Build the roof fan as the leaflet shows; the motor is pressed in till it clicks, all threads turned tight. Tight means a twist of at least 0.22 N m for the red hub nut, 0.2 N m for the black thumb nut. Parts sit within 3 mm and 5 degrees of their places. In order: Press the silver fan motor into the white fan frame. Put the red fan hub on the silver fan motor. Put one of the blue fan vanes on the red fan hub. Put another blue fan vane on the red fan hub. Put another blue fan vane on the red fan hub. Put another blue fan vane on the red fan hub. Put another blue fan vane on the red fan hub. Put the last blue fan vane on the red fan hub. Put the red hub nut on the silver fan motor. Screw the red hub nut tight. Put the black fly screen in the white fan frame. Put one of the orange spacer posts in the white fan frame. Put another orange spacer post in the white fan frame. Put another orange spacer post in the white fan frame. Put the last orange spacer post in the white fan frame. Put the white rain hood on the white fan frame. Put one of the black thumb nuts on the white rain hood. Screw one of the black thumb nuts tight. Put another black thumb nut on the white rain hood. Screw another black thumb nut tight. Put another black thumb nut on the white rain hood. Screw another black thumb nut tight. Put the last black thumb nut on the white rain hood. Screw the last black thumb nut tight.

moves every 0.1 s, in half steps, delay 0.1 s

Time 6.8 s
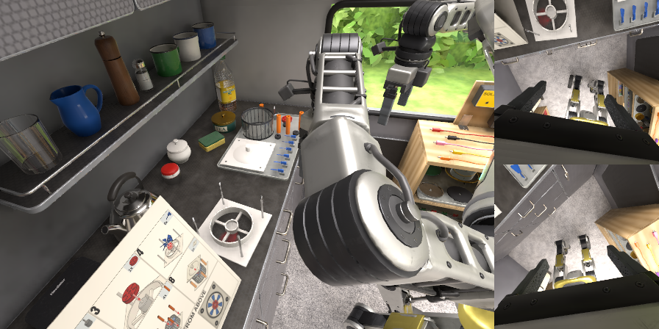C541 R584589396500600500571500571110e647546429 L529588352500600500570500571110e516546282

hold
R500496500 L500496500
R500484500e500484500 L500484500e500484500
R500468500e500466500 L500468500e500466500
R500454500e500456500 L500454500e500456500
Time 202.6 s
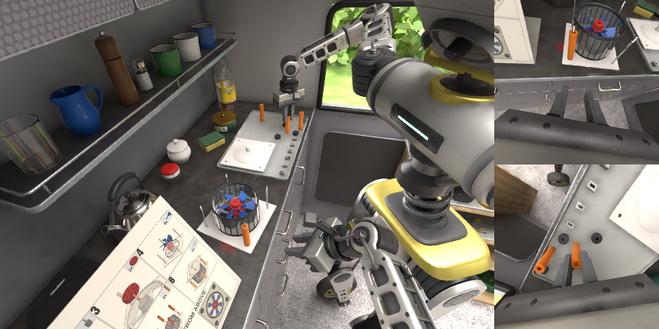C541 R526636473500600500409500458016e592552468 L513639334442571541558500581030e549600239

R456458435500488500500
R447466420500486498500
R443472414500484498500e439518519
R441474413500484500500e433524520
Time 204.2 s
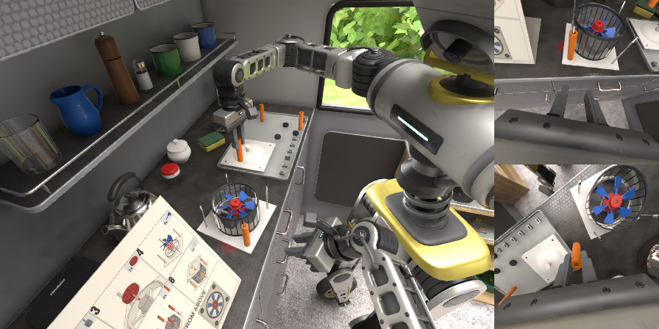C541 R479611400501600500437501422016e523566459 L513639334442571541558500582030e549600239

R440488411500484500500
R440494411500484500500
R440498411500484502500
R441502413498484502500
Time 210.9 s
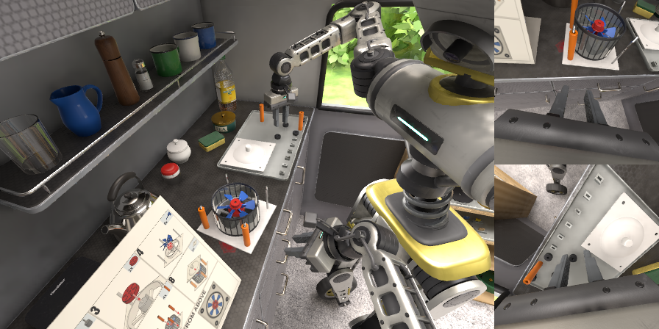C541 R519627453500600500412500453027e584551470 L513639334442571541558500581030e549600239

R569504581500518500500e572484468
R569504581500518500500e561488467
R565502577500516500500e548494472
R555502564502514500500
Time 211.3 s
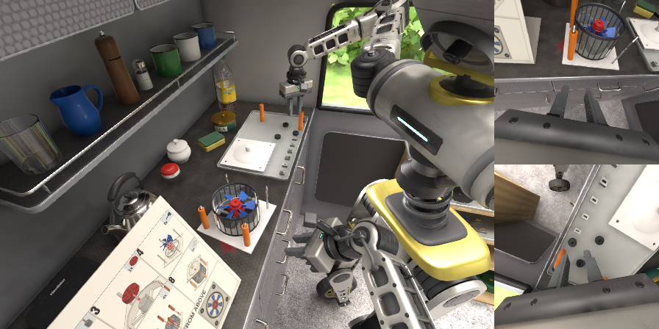C541 R534628471500600499406500465027e600547464 L513639334442571541558500581030e549600239

R542504547502510500500
R522506526
R507506509500502498500
hold
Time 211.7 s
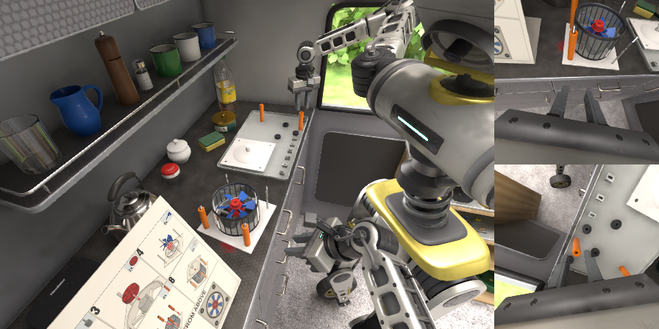C541 R542629480500600500405500470027e606547460 L513639334442571541558500581030e549600239

R500502498
hold
hold
hold
R500514500
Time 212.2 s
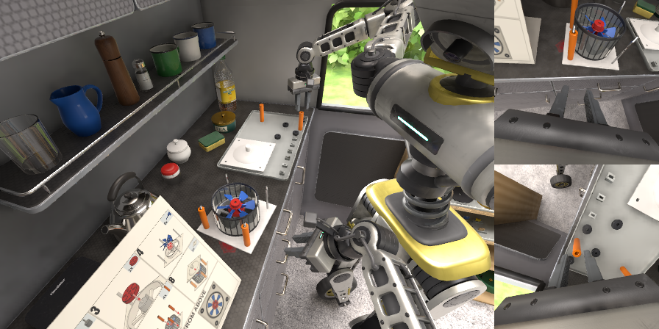C541 R542629480500600500404500471027e605547460 L513639334442571541558500581030e549600239

R500528500
R498534500
R500532500
R500528498
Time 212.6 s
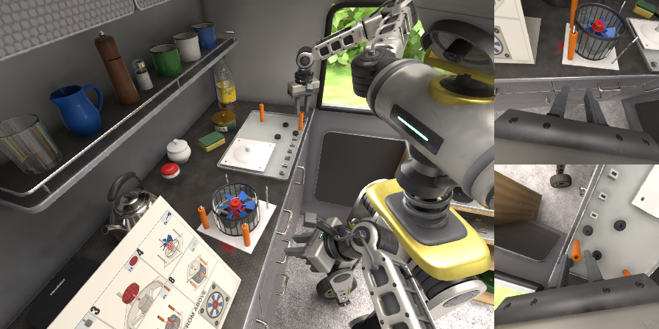C541 R542634480500600500404500471027e604548462 L513639334442571541558500581030e549600239

R500522498
hold
hold
R500500500
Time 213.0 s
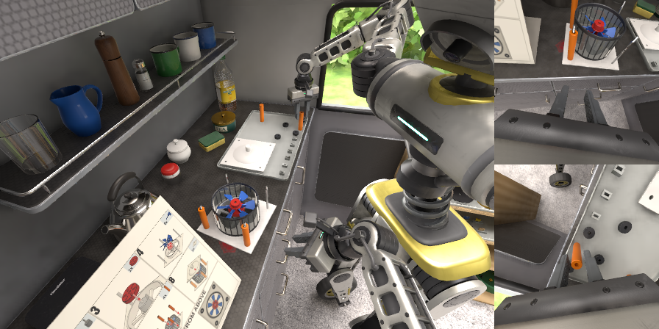C541 R542639479500600500404500471027e602549463 L513639334442571541558500581030e549600239

R500500500500500500472
hold
hold
hold
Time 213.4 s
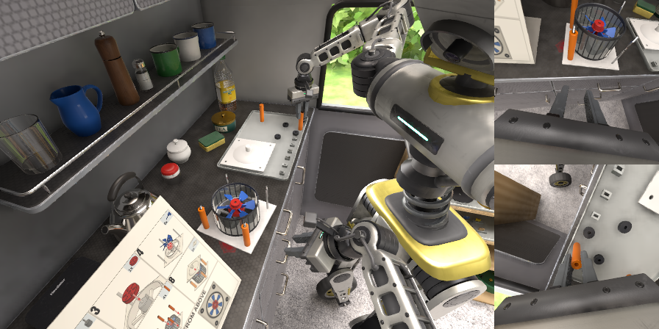C541 R542639479500600500404500471016e602549463 L513639334442571541558500581030e549600239

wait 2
R500478500e511500493
R498458498
R487458487500496500500
R474468474500492500500
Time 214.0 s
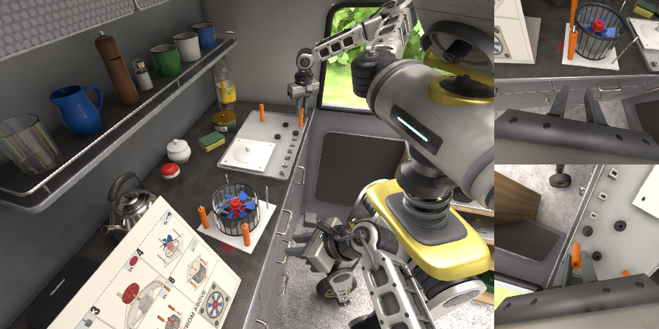C541 R541633479500600500405500470016e604548461 L513639334442571541558500581030e549600239

R456478457500488500500
R443484445500486500500
R432484433500482500500
R428482428500480500500e442516531
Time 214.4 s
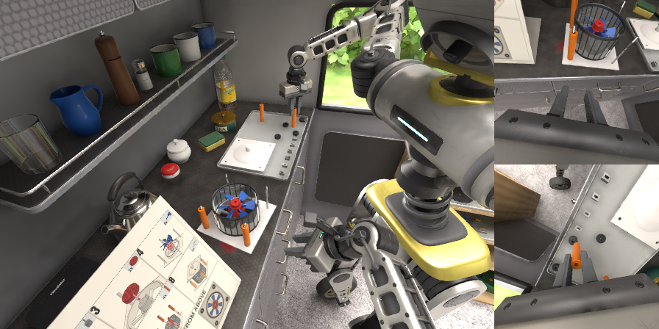C541 R531628469500600500408500461016e599547464 L513639334442571541558500581030e549600239

R426482426500480500500e434522532
R424482426498480500500
R426482426498480500500
R426480426500480500500
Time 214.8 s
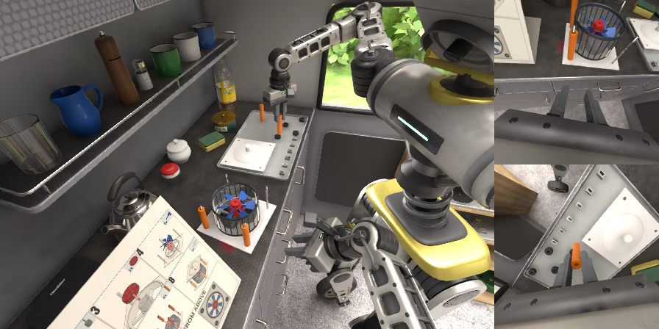C541 R515624452500600500415500447016e584551470 L513639334442571541558500581030e549600239

R428480426500480500500
R429482424500480500500
R439482417500480502500
R448480410500480502500
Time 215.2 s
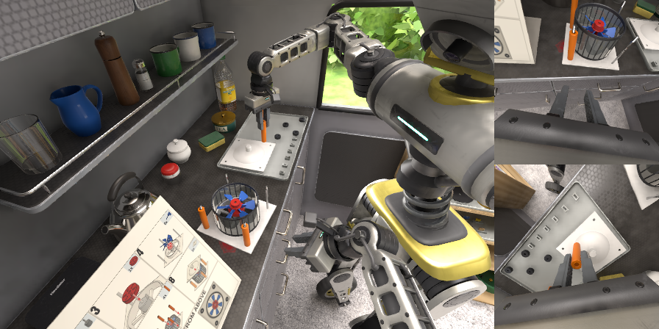C541 R499620435501600500424501435016e563557473 L513639334442571541558500581030e549600239

R466480403498480500500
R482480399498480500500
R497480396500480500500
R509482395500480500500
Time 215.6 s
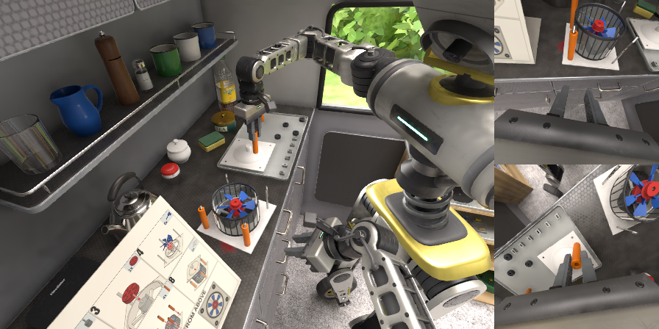C541 R493616414500600500435500424016e542563469 L513639334442571541558500582030e549600239

R515484396500480500500e416514459
R518484398498482500500e415510447
R518484398498482500500e415508439
R518484402500482500500e416506431
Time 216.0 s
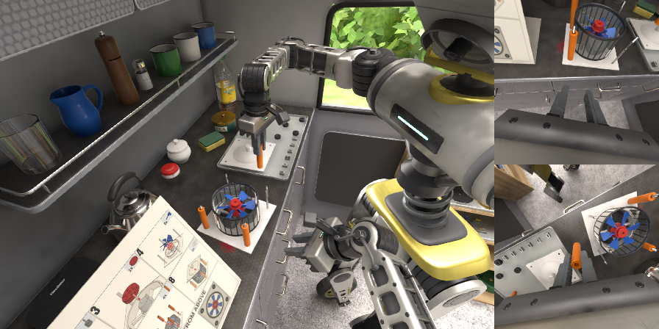C541 R497612391500600500446500416016e524567460 L513639334442571541558500582030e549600239

R515488418500486500500
R511494439498490498500
R505500467498494498500
R501506490
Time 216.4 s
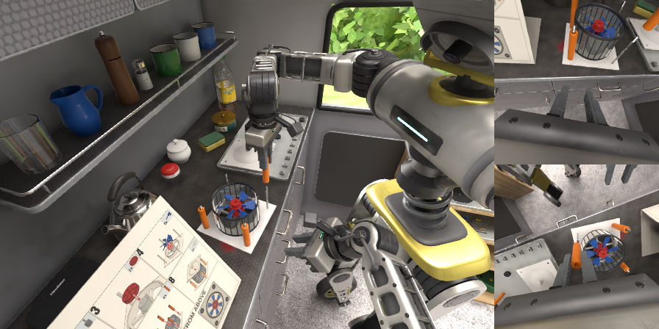C541 R500610375500600500455500411016e509569446 L513639334442571541558500581030e549600239

hold
hold
R500500500
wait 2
R500508502
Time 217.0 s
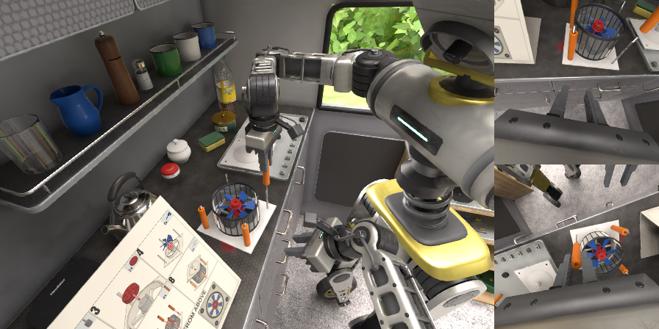C541 R500611374500600500455500411016e508569445 L513639334442571541558500581030e549600239

R498516502
R498516500
R498510500
R500508500
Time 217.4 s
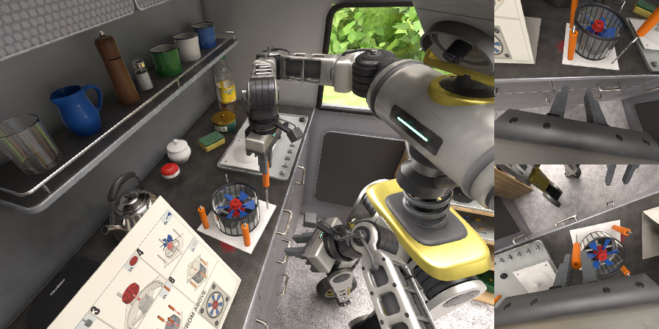C541 R500613375500600500455500411016e509570445 L513639334442571541558500581030e549600239

R500508500
R500508500
R500508500
R500504500
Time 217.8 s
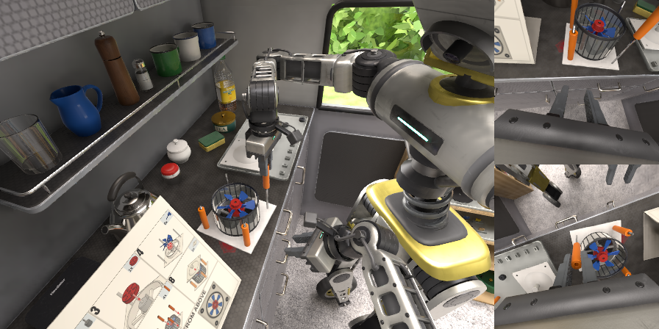C541 R500615375501600500455500410016e509571445 L513639334442571541558500581030e549600239

R500502500
hold
hold
R500514500
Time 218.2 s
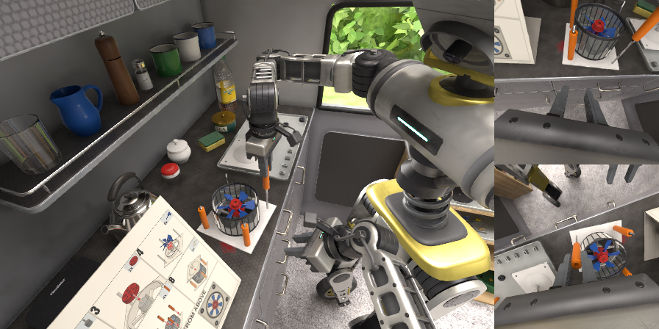C541 R500615375500600500455500410016e509571445 L513639334442571541558500581030e549600239

R500532500
R500548500
R500556500
R500560500
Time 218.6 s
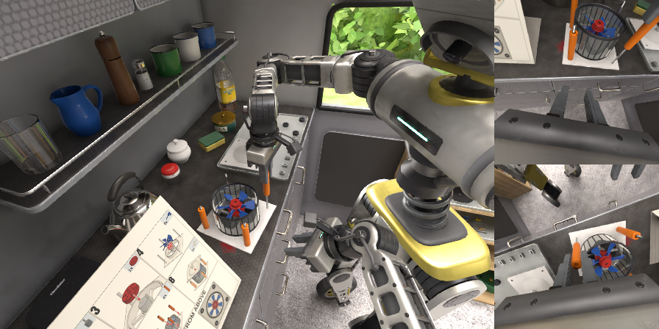C541 R500623375501600500455500410016e510574446 L513639334442571541558500581030e549600239

R500560500500500502500
R500550500
R500540500
R500528500
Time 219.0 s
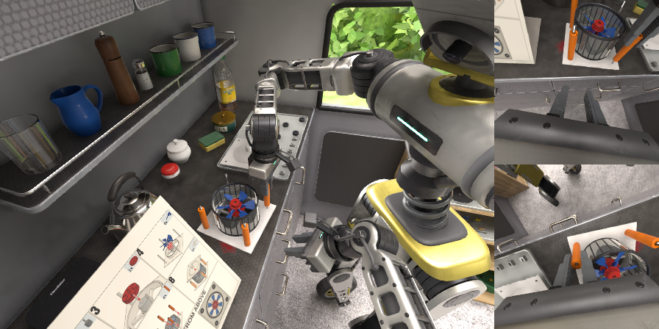C541 R500635375500600500455500411016e511579446 L513639334442571541558500581030e549600239

R500520500500500500511
R500510500
hold
hold
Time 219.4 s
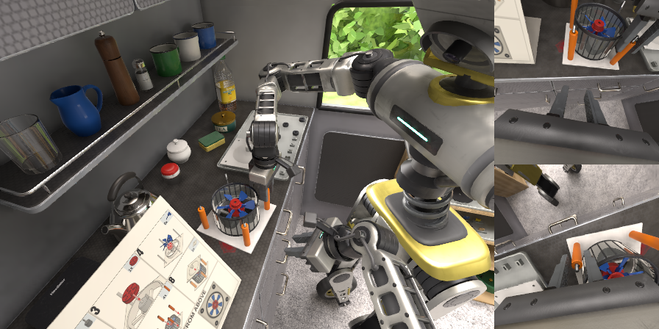C541 R500639375500600500455500410027e512581446 L513639334442571541558500581030e549600239

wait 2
R500480500
R500458500
R500436500
R498428502
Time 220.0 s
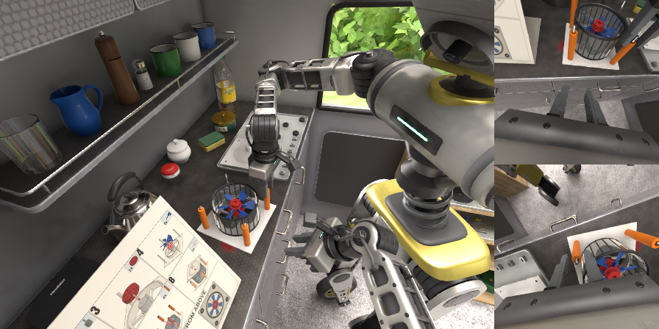C541 R500633375500600500455500411027e511580446 L513639334442571541558500581030e549600239

R497448514500504500500
R495478531500506498500e518478525
R488500553500510498500
R484508572500516500500
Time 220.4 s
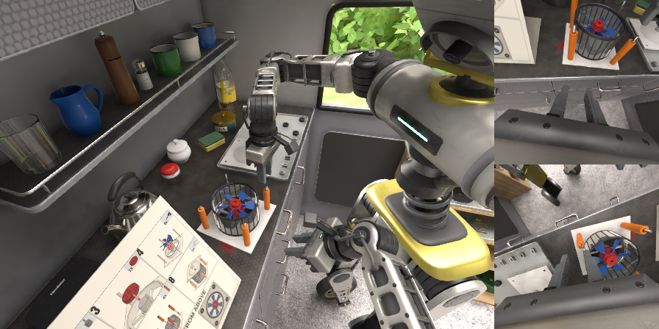C541 R499624379500600500453500412027e512574449 L513639334442571541558500581030e549600239

R483508586500520500500
R484504598500520500500
R489504603500520500500
R495504603502522500500
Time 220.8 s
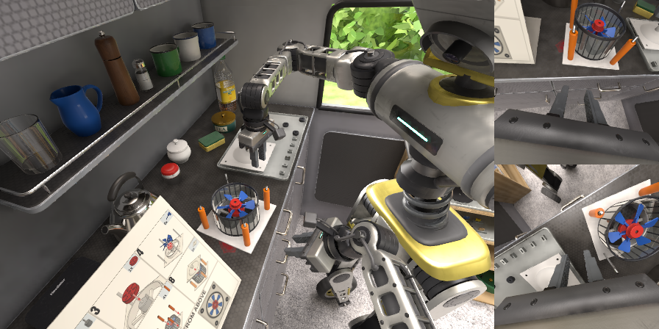C541 R495625399500600500440500420027e527570461 L513639334442571541558500581030e549600239

R503504602502522500500
R507502602500522500500
R509502604500522500500
R509504604500522500500
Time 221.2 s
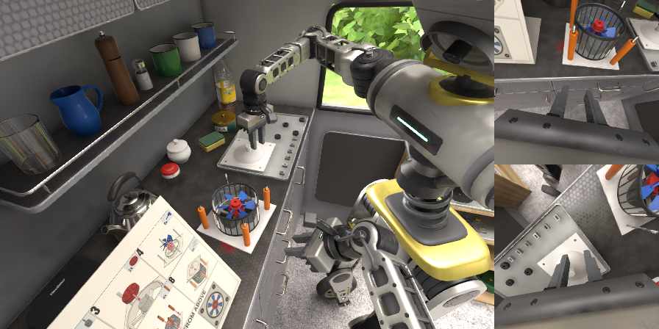C541 R495626421500600500428500431027e545564470 L513639334442571541558500581030e549600239

R508504602500522500500
R509504604502522500500
R509502604502522500500e552486504
R509504604500522500500e542490500
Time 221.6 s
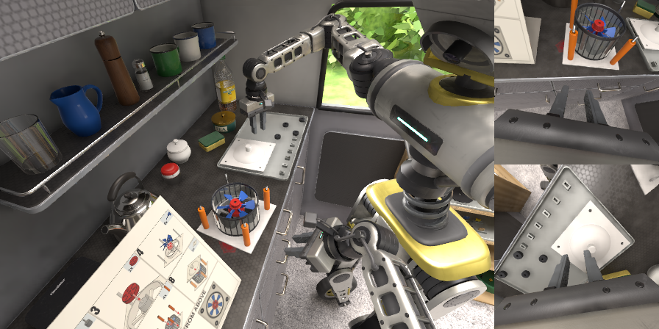C541 R497627444500600500417500444027e560557473 L513639334442571541558500581030e549600239

R508504602500522500500
R508504602502522500500
R508502602502522500500
R509504604500522500500
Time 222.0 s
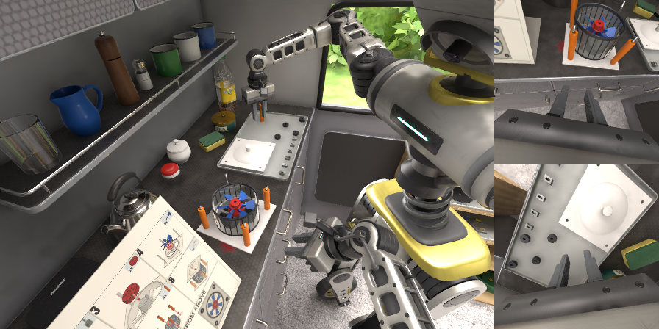C541 R498627467500600500409500459027e568555473 L513639334442571541558500581030e549600239

R509504604500522500500
R508504602502522500500
R508502594502520500500
R507502582500518500500
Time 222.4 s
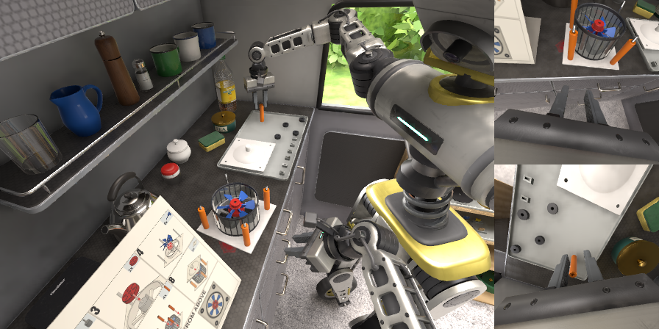C541 R500628489500600500403500475027e568554473 L513639334442571541558500581030e549600239

R505502564500514500500
R504502544502508500500
R502504522502504502500
R500506506
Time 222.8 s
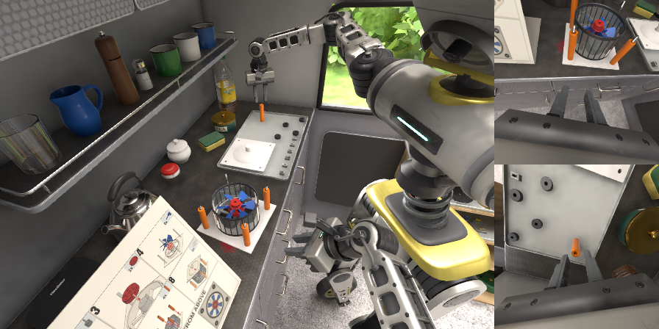C541 R501628502500600500401500483027e565556473 L513639334442571541558500581030e549600239

R500504500500500500500
hold
R500502500
hold
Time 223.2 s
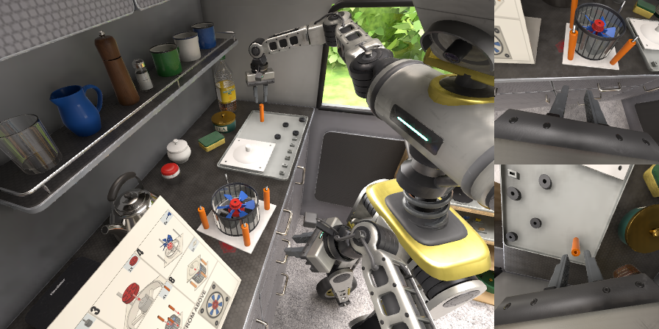C541 R501629502500600500401500484027e565556473 L513639334442571541558500581030e549600239

R500500500
hold
R500502500
R502514498
R502526496
R502532498
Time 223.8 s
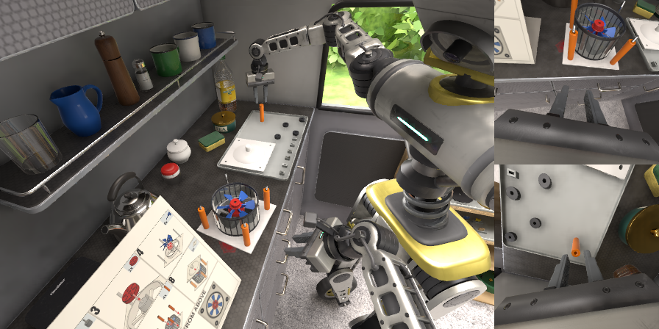C541 R501631502500600500401500484027e564556473 L513639334442571541558500581030e549600239

R500532500
R500528500
R500522500
R500512500
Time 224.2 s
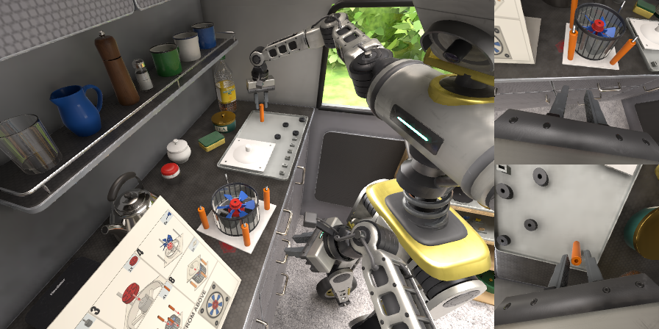C541 R501637501500600500401500483027e563557473 L513639334442571541558500581030e549600239

hold
hold
R500500500500500500472
hold
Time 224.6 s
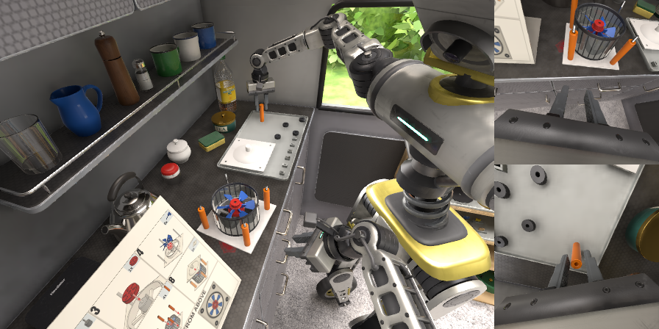C541 R501639501500600500401500483027e562557473 L513639334442571541558500581030e549600239

hold
hold
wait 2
R499484492
R494470478e516500501
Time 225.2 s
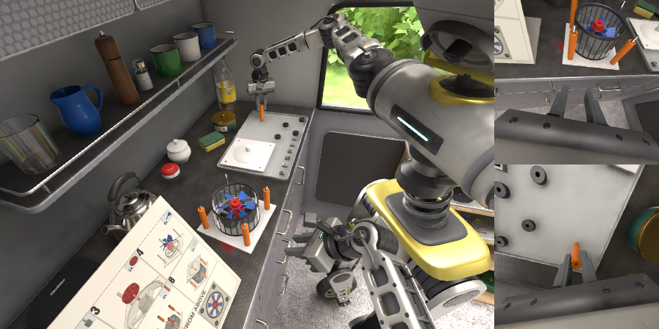C541 R501639501500600500401500483016e562557473 L513639334442571541558500581030e549600239

R486468451
R478476424
R472478408
R472476406
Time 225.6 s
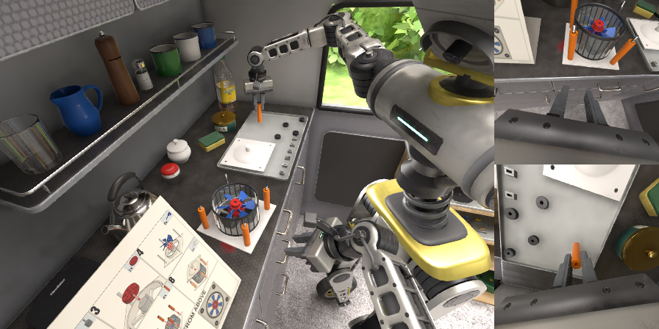C541 R498632489500600500401500483016e565556473 L513639334442571541558500581030e549600239

R472476406
R470478404
R470478404
R470478404500498500500
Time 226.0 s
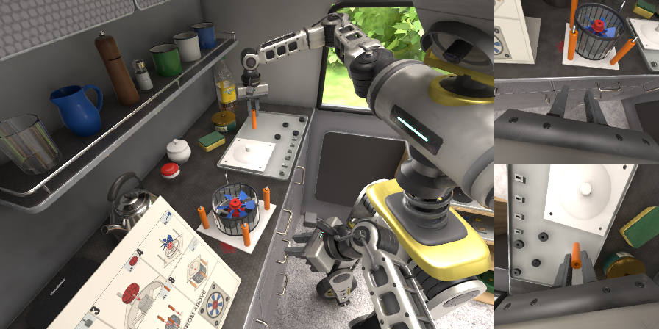C541 R492627468500600500401500483016e563557473 L513639334442571541558500581030e549600239

R470476406
R472476406
R472478406
R470478404
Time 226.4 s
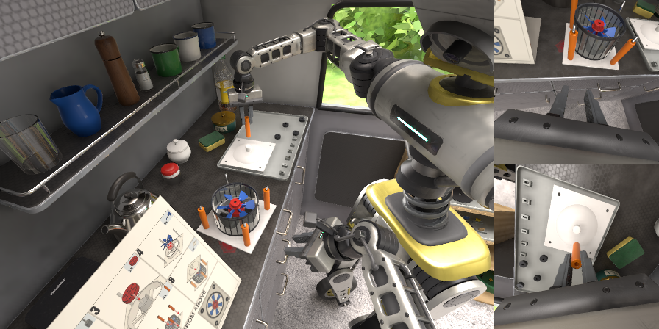C541 R486622447500600501402500483016e555560472 L513639334442571541558500581030e549600239

R470476404
R472476406
R472478406e426516474
R472478404
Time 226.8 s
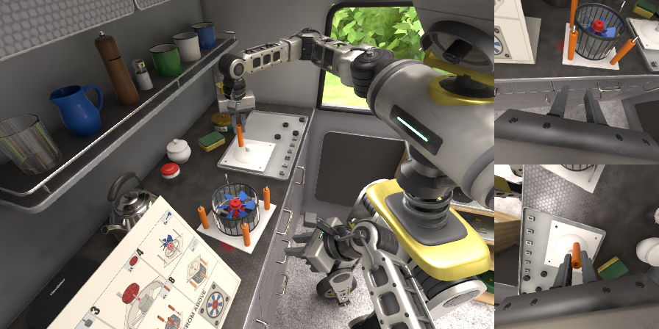C541 R480617426500600500401500483016e540565469 L513639334442571541558500581030e549600239

R470476406
R470478406
R472478408
R475480412500498500500
